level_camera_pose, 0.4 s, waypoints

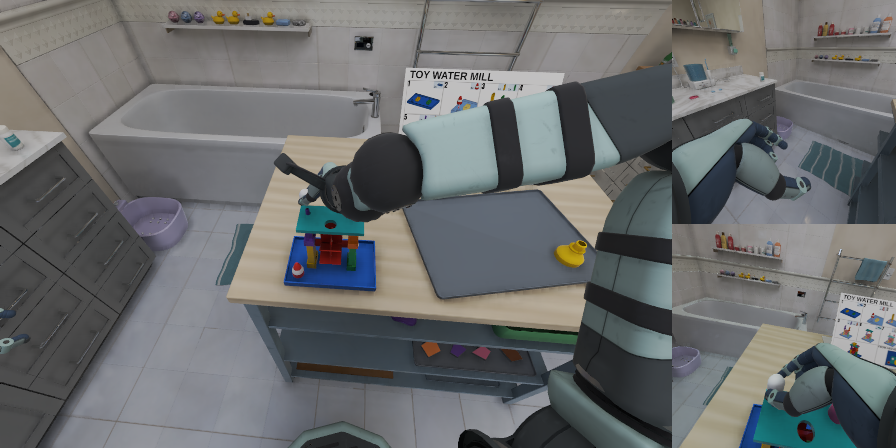R -52 337 371, -60 77 21, 33 0 94, 8, tips 13 26 104, 13 54 105, 5 38 53, -9 35 47. L -466 396 157, 46 68 58, 79 -1 -62, 30, tips 13 -10 104, 12 -69 105, 5 -36 62, -9 -34 55. Base. Head -12 48. Camera 548, 0 74 67, 100 0 0
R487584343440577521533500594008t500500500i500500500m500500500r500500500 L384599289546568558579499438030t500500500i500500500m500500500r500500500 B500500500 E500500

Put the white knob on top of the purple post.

R488584343440577521533500594000t501510498i502489497m500500501r500500501 L384599289546568558579499438031
